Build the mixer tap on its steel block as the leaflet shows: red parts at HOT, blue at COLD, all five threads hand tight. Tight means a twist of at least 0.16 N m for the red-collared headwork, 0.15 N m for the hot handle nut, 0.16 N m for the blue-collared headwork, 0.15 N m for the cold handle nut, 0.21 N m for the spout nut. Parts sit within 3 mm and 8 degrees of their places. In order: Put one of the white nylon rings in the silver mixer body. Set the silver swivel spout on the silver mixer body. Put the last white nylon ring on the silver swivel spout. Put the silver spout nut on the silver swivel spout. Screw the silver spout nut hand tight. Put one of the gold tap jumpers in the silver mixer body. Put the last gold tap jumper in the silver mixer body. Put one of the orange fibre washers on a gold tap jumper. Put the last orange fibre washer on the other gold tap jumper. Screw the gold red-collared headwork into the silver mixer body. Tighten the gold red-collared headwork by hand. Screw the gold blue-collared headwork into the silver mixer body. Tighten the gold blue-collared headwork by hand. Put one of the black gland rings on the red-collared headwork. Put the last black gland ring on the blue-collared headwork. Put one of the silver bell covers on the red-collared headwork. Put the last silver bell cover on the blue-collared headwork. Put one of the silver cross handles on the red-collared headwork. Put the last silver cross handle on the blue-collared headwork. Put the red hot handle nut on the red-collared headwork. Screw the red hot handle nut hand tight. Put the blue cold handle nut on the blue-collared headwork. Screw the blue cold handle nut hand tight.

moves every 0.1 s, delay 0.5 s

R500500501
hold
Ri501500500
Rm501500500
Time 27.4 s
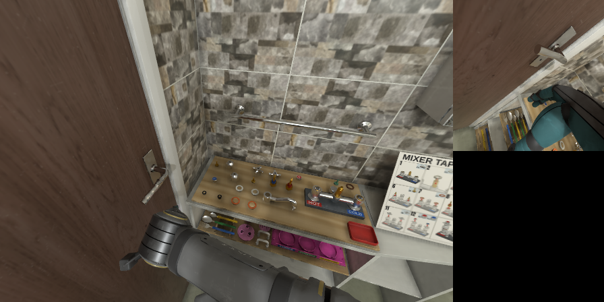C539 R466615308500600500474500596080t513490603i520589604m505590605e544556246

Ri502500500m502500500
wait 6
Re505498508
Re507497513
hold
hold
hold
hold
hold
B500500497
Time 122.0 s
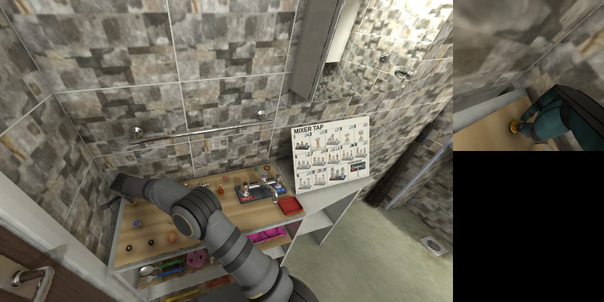C539 R403654363500600500442500581000t513532604i514547604m505537556e486585305

R505482501500501500500
R511475502500502500500
R522471504500504500500
R535471505500506500500
R548472508500507500500
R558475509500508500500
R564479510500509500500
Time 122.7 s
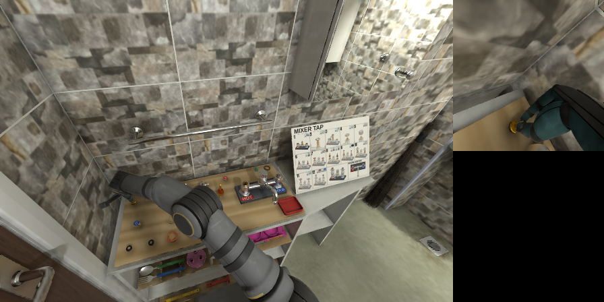C539 R404650363500600500443500582000t513532604i514547604m505537556e487582304

R566482510500509500500
R567484510500510500500
R568485510499510499500
R569486510499510499500
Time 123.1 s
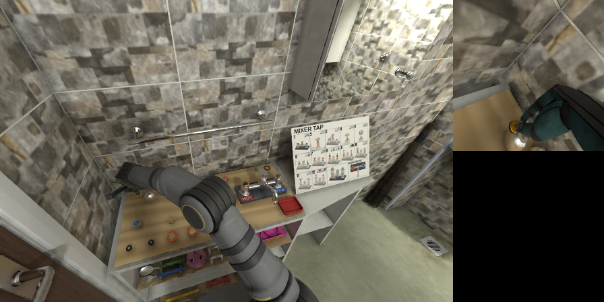C539 R418641365500600500449500586000t513532604i514547604m505537556e496570302

R569487511499509499500
R568487511500509500500
R568488510500509500500
R568487510500509500500
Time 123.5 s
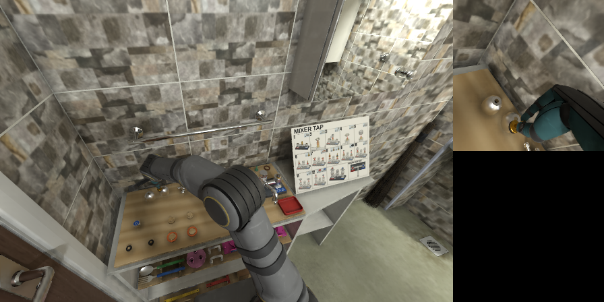C539 R439635368499600501458499591000t513532604i514547604m505537556e507560296

R568488510499510499500
R568487511499510499500
R568487511499510499500
R568487511500509500500t502504499i500497500
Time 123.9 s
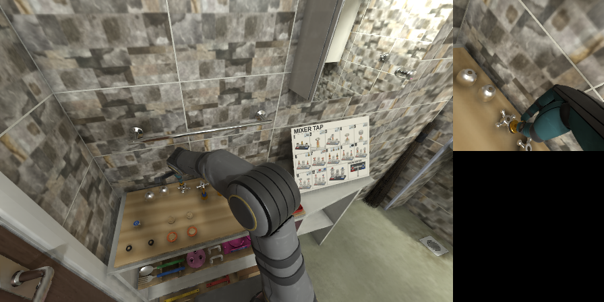C539 R464630372499600501469499595000t513532604i514547604m505537556e517554290

R568487510500509500500
R568487510500509500500
R568487510500509500500
R568487511500510500500t500504499i501495498
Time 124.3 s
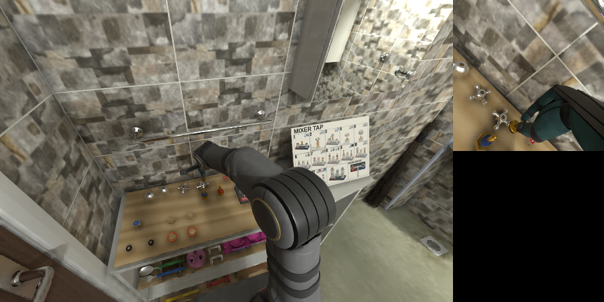C539 R484627375500600500479500598000t513532604i514547604m505537556e524550285

R568487511500510500500
R568488511499510499500
R568490510499509499500
R568494510500509499500
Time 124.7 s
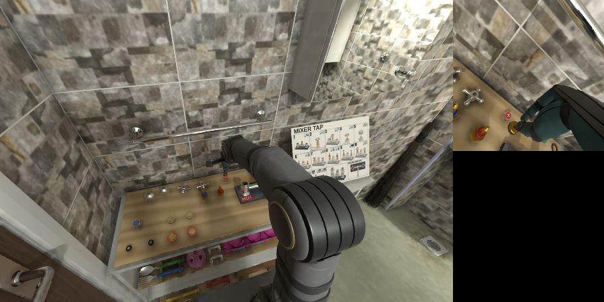C539 R506623378499600500489500599000t514533604i513548605m505537556e529549280

R569499511500509500500
R565507510500509500500
R560518510500509500500
R548527508500508500500
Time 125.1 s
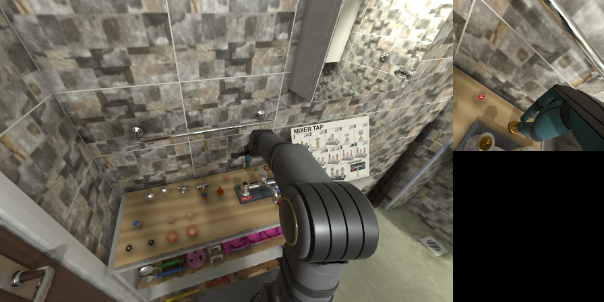C539 R528619381500600500500500600000t513532604i514547605m505537556e531549280

R534533506500507500500
R520533503500505499500
R510529501
R504520500
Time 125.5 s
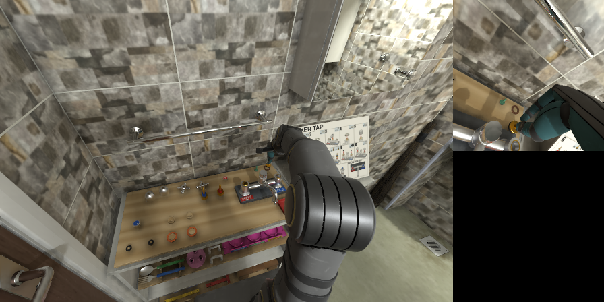C539 R550620384499600500510500600000t513532604i514547605m505537556e534550285

R502512500500501500500
hold
hold
hold
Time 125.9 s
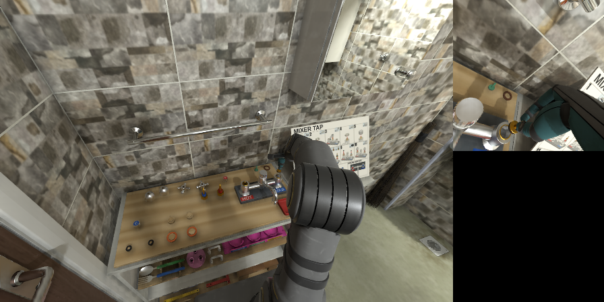C539 R559632386500600500516501599000t513532604i514547605m505537556e536552291

hold
R500500501502500501500
R500502501503500502500
R500504500504500502500
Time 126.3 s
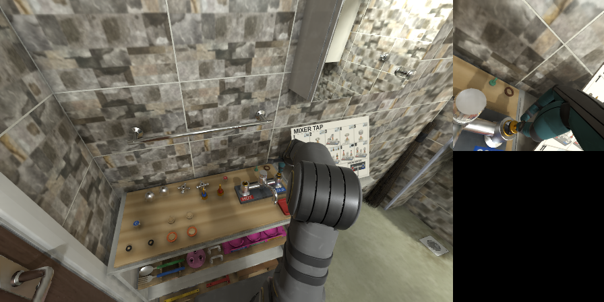C539 R559634386500600500517500599000t513532604i514547605m505537556e536553292

R500505500
R500506500
R500507500
R500507500
R500507500
